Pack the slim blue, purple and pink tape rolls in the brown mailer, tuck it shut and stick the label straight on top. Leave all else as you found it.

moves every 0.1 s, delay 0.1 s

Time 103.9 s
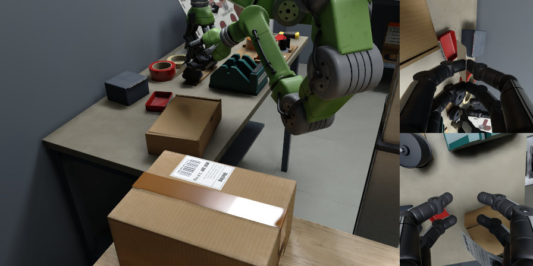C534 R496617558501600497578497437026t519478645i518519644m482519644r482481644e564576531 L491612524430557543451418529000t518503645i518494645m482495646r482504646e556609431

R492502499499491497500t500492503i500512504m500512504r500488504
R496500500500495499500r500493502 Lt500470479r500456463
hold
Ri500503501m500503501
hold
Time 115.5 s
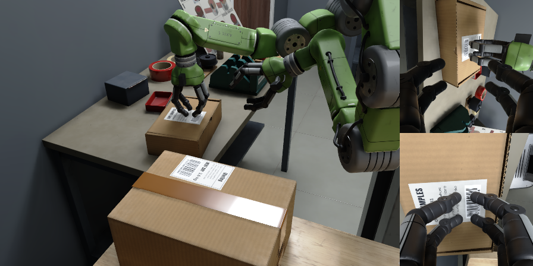C534 R488641495506600498595494469012t518486647i518513647m482514647r482487647e559592505 L524621483422557525445418518059t518537646i518463647m482463647r482537647e576608394

R502511500
hold
R505508499501500502500t500496502r500497501
R505508499503500507500r500496502
R506508499503500509500
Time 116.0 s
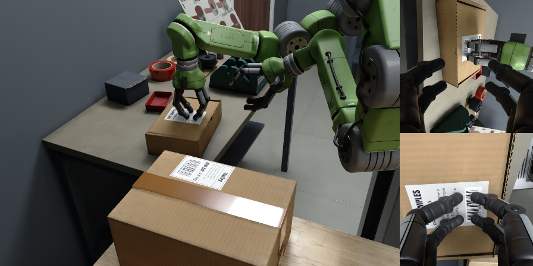C534 R488643495502600500595498469010t519488645i518514646m482514646r482488645e561594505 L524622483422557525445418518059t518537646i518462647m482463647r482537647e576608394

R505508499503500509500t500496502r500496502
R503508499502500506500t500496502i500502501m500502501
Rr500497501
Ri500505502m500504502 L499500500
Rm500505502
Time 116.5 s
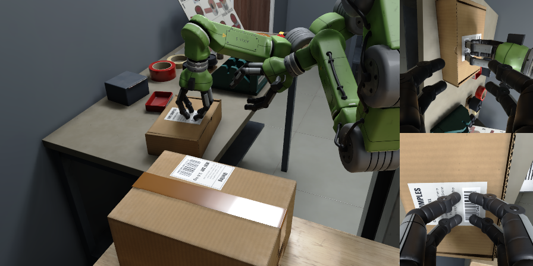C534 R489643495490599503594511469010t519485647i518511645m482511645r482485647e569599504 L525621484422557525446418518059t518537646i518462647m482463647r482537647e576608394

Ri500506503
R501507500i500506503m500506503
Rt499497500i500507503
Rm500507503
Rt500498500i500508503m500508503
Rt500501499r500499500 L500500500
Rt501503500i500509504m500508504
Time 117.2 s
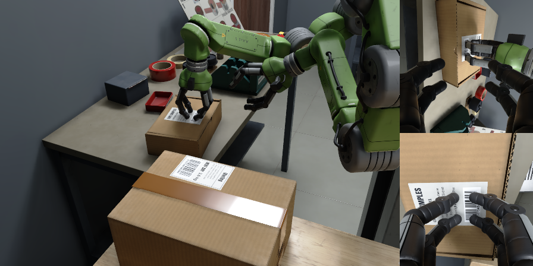C534 R489643495490599503595510469013t518484647i518512645m482512645r482484647e569599504 L524621483422557525445418518059t518537646i518462647m482463647r482537647e576608394

Ri500509504m500509504
Ri500510504r500501500
Rm500509504
R501501500500500498500t500498500i500512504m500512504r500500499
R501485501498500494500i500513504r500499500
R500473504497500493500t500496500i500514503m500514502r500497500
R500469509498500494500i500502499m500503499r500496500 L501499500
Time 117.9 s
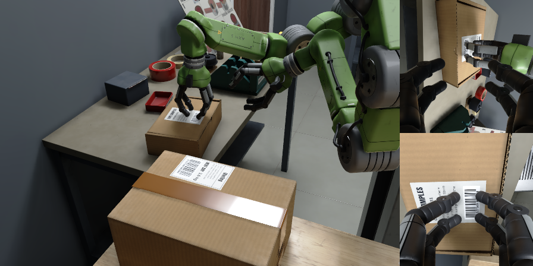C534 R489639495495600501595505469023t519484647i518523649m482522650r482484647e567597504 L524622483422558525445418518059t518537646i518462647m482463647r482537647e576608394

R502475514499500496500t500497499i500497497m500497497
R504480517t500496500i500496498m500497498r500496500
R505485517i500499498r500496500
R504487518t500495500i500503499m500503499r500495500
R503487518t500496500r500496500
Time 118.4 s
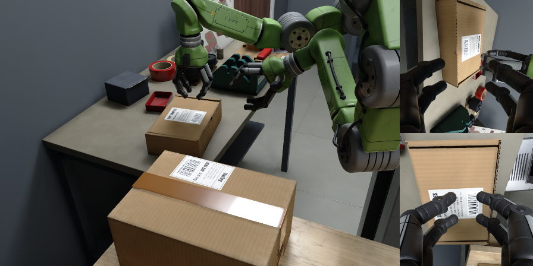C534 R490628503500600500595500469027t519479647i518522647m482522647r482479647e563588507 L524621483422557525445418518059t518537646i518462647m482463647r482537647e576608394

R503487517t500494500i500505500m500505500r500494500e502485506 Le500501500
R503487517t500497500i500503500m500503500r500496500e503483506 Le500502500
R504487518t500495500i500506500m500506500r500494500
R505487518i500504500m500504500r500496500
R504487518t500494500i500506500m500506500r500494500
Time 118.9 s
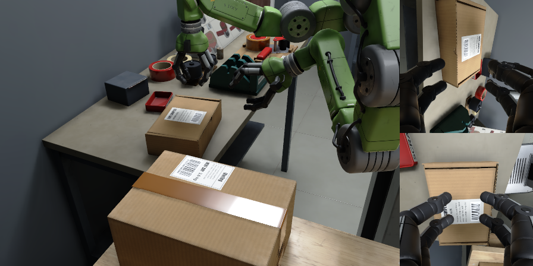C534 R491621512500600500595500469041t519472647i518528646m482528647r482472647e564581510 L524621483422557525445418518059t518537646i518462647m482463647r482537647e576608394

R503487517t500497500i500503500m500503500r500497500
R503487517t500494500i500506500m500506500r500494500
R503487516t500497500i500504500m500504500r500496500
R503490513t500495500i500505500m500505500r500495500
R503494509
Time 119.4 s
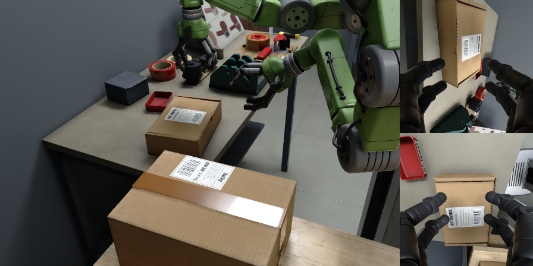C534 R491615521500600500595500469054t519465647i518535646m482535647r482465647e564576513 L524621483422558525445418518059t518537646i518462647m482463647r482537647e576608394

hold
R501499500
R501499499i500501500m500501500
hold
hold
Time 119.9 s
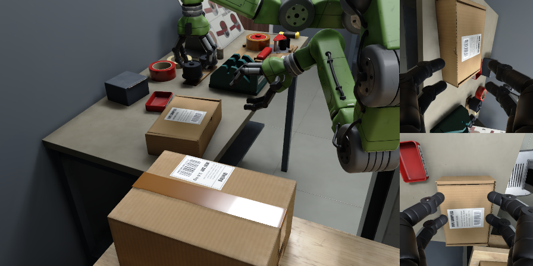C534 R492614523500600500595500469059t519462647i518537646m482537647r482463647e564575514 L524621483422558525445418518059t518537646i518462647m482463647r482537647e576608394

hold
hold
hold
hold
hold
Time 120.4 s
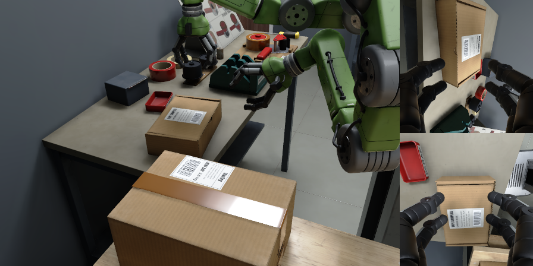C534 R492614523500600500595500469059t519462647i518537646m482537647r482463647e564575514 L524621484422558525445418518059t518537646i518462647m482463647r482537647e576608394

hold
hold
hold
hold
hold
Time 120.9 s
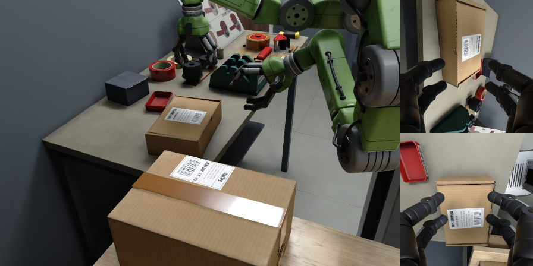C534 R492614523500600500595500469059t519462647i518537646m482537647r482463647e564575514 L524621483422558525445418518059t518537646i518462647m482463647r482537647e576608394

done
